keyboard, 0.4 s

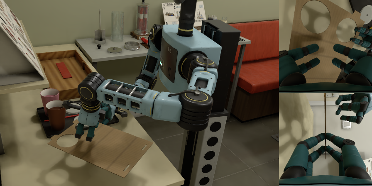R -152 649 977, -49 0 -87, -1 -100 0, 0, tips 19 -5 130, 19 6 130, -19 6 130, -19 -5 130. L -146 611 851, -12 95 28, 17 -26 95, 28, tips 19 23 109, 19 -21 109, -19 -21 109, -19 23 109. Base. Camera 769, 2 47 88, 100 -5 0

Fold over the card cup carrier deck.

R> a31 w8 e3 L> d21 r3 s24 i11 q12 j2 x5 thumb 0 -4 0 index 0 3 1 middle 0 3 1 ring 0 -4 0
